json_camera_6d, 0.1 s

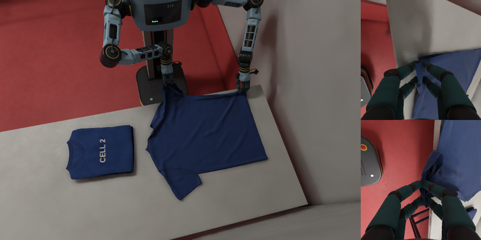R -75 -228 1486, 5 73 68, 23 65 -72, 0, tips 19 -5 132, 19 10 132, -19 14 130, -19 -1 130. L 388 -186 1528, 7 78 62, 22 59 -78, 0, tips 19 6 132, 19 -10 132, -19 -8 132, -19 7 132. Base. Camera 1362, 5 -37 -93
{"right": {"position": [-0.075, -0.228, 1.486], "rotation": [0.973, -0.188, 0.134, 0.225, 0.653, -0.723], "gripper": 0.000, "thumb": [0.019, -0.005, 0.132], "index": [0.019, 0.010, 0.132], "middle": [-0.019, 0.014, 0.130], "ring": [-0.019, -0.001, 0.130]}, "left": {"position": [0.388, -0.186, 1.528], "rotation": [0.973, -0.189, 0.133, 0.221, 0.592, -0.775], "gripper": 0.000, "thumb": [0.019, 0.006, 0.132], "index": [0.019, -0.010, 0.132], "middle": [-0.019, -0.008, 0.132], "ring": [-0.019, 0.007, 0.132]}, "base": [0.000, 0.000, 0.000]}

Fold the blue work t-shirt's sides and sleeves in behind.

{"right": {"position": [-0.074, -0.228, 1.488], "rotation": [0.973, -0.190, 0.131, 0.224, 0.643, -0.733], "gripper": 0.000, "thumb": [0.019, 0.022, 0.114], "index": [0.019, -0.029, 0.104], "middle": [-0.019, -0.019, 0.109], "ring": [-0.019, 0.031, 0.105]}, "left": {"position": [0.388, -0.187, 1.529], "rotation": [0.973, -0.191, 0.127, 0.217, 0.585, -0.781], "gripper": 0.000, "thumb": [0.018, -0.021, 0.114], "index": [0.019, 0.030, 0.103], "middle": [-0.019, 0.031, 0.103], "ring": [-0.019, -0.030, 0.104]}, "base": [0.000, 0.000, 0.000]}
